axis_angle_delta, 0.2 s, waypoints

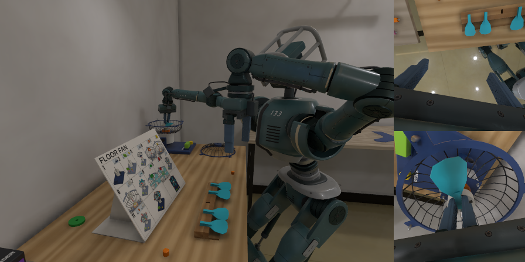R 450 -718 200, 4 -26 -96, 98 18 0, 11. L 379 291 330, 0 -1 -100, -71 -71 0, 110. Base. Camera 635 856 507, -24 -94 -23, -97 24 0

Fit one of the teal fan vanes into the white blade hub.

right position: 0.0 0.0 -0.6; rotation: 0.96 -0.17 0.22 0.2; gripper: 0.0
left position: 0.0 0.0 0.0; rotation: -0.72 0.38 -0.58 0.6
base: 0.0 0.0 0.0
